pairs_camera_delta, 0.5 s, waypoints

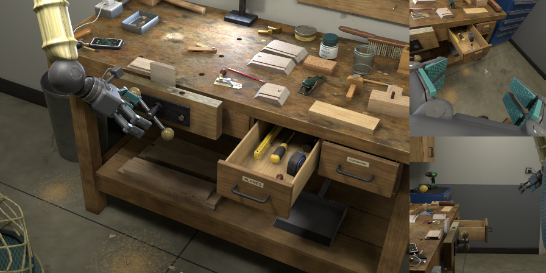R -170 -50 1578, 69 41 60, 32 57 -76, 112. Camera 2025, 1 -80 -59

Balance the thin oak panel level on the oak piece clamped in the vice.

position x=-10 y=-92 z=+162 rotation rx=+2.8 ry=-3.4 rz=+21.0
